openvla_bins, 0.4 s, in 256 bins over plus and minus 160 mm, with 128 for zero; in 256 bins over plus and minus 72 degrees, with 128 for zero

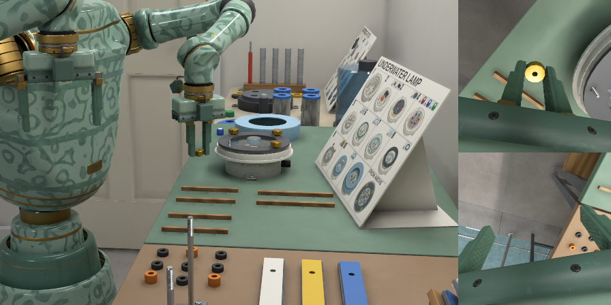R -289 -55 1191, -1 96 28, 91 -10 40, 110. L -68 -6 1552, -1 96 28, 90 -11 41, 24. Base. Camera 1319, 0 -96 -28

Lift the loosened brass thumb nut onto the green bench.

128 128 128 128 128 128 255 127 163 138 128 172 141 29 128 128 128
